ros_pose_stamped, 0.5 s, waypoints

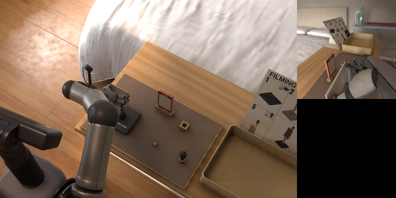R 522 66 230, 75 4 -66, 1 -100 -5, 76, tips 12 -6 104, 17 82 105, 3 83 105, -10 76 102. Base. Camera -84 -505 1513, 43 30 -85, 57 -82 0
pose: {position: {x: 0.5218, y: 0.0661, z: 0.2303}, orientation: {x: -0.912, y: 0.004, z: -0.408, w: 0.026}}
gripper: {position: 0.0760}
thumb: {thumb_x: 0.0120, thumb_y: -0.0064, thumb_z: 0.1044}
index: {index_x: 0.0170, index_y: 0.0816, index_z: 0.1053}
middle: {middle_x: 0.0028, middle_y: 0.0829, middle_z: 0.1054}
ring: {ring_x: -0.0104, ring_y: 0.0755, ring_z: 0.1020}
base: {forward: 0.0000, left: 0.0000, turn_left: 0.000}

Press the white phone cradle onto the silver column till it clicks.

pose: {position: {x: 0.5211, y: 0.0661, z: 0.2171}, orientation: {x: -0.912, y: 0.005, z: -0.408, w: 0.027}}
gripper: {position: 0.0610}
thumb: {thumb_x: 0.0147, thumb_y: 0.0397, thumb_z: 0.1024}
index: {index_x: 0.0166, index_y: 0.0525, index_z: 0.1043}
middle: {middle_x: 0.0033, middle_y: 0.0651, middle_z: 0.1043}
ring: {ring_x: -0.0104, ring_y: 0.0754, ring_z: 0.1020}
base: {forward: 0.0001, left: -0.0001, turn_left: 0.000}
